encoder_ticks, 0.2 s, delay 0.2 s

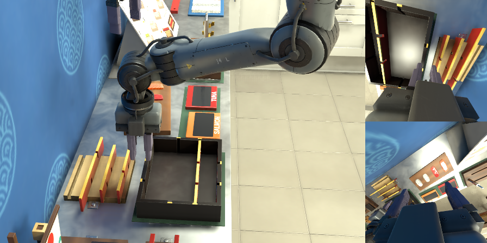R joints 22 -7 -17 73 -1 -96 20, 536 -76 269, 0 0 -100, 0 -100 0, 94. L joints -7 -7 -5 79 26 -71 89, 358 194 84, 0 0 -100, 94 34 0, 24. Torso joints 786. Base. Camera -104 996 784, 34 -76 -56, -91 -41 0
2297,1965,1852,2884,2031,951,2277,94,1967,1963,1994,2950,2342,1238,3064,24,786,0,0,2048

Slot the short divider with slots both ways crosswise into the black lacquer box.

2298,1965,1853,2883,2031,950,2277,94,2042,1960,2025,2872,2323,1245,3061,24,786,0,0,2048
